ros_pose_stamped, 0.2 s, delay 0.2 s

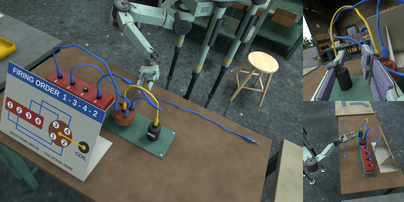R 626 439 1016, 54 82 20, 83 -47 -30, 32. Base. Camera 940 1063 1742, -33 -56 -76, -92 36 13
pose: {position: {x: 0.6264, y: 0.4395, z: 1.0164}, orientation: {x: -0.596, y: -0.212, z: -0.617, w: 0.468}}
gripper: {position: 0.0325}
base: {forward: 0.0000, left: 0.0000, turn_left: 0.000}

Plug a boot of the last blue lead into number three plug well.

pose: {position: {x: 0.6197, y: 0.4084, z: 1.0305}, orientation: {x: -0.601, y: -0.311, z: -0.457, w: 0.577}}
base: {forward: -0.0001, left: 0.0000, turn_left: 0.000}
